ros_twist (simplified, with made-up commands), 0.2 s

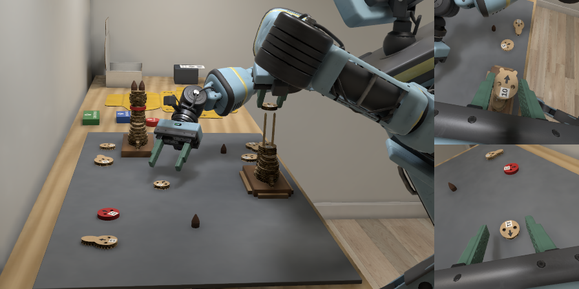R 651 53 63, 9 82 -56, 99 -11 0, 59. L 416 -24 220, 21 -59 -78, -94 -33 0, 37. Base. Camera 272 1290 515, 19 -94 -30, -98 -21 4

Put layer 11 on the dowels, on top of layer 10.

right_twist: {linear: {x: 0.000, y: 0.000, z: 0.000}, angular: {x: 0.00, y: 0.00, z: 0.00}}
right_gripper: {position: 0.059}
left_twist: {linear: {x: -0.010, y: -0.002, z: -0.008}, angular: {x: 0.00, y: 0.00, z: 0.00}}
left_gripper: {position: 0.029}
cmd_vel: {linear: {x: 0.000, y: 0.000}, angular: {z: 0.00}}
